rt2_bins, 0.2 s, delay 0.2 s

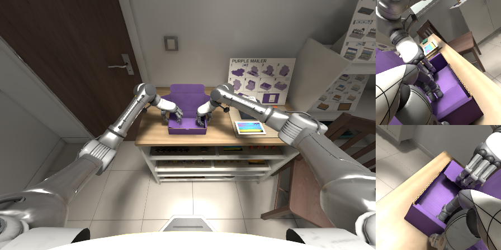R 668 -101 850, 1 -14 -99, -3 99 -14, 5, tips 17 41 133, 23 62 134, 6 62 134, -11 61 131. L 662 91 880, 0 -10 -99, -2 99 -10, 45, tips 14 -20 134, 25 -81 135, 7 -83 135, -12 -82 132. Base. Head 0 50. Camera 133 0 1471, 64 0 -77, 0 -100 0

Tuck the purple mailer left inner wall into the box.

0 128 128 128 128 128 128 255 128 132 126 128 127 127 127 128 127 128 128 128 128 130 124 141 128 128 255 128 124 127 128 132 128 128 131 128 128 130 128 128 128 128 128 128
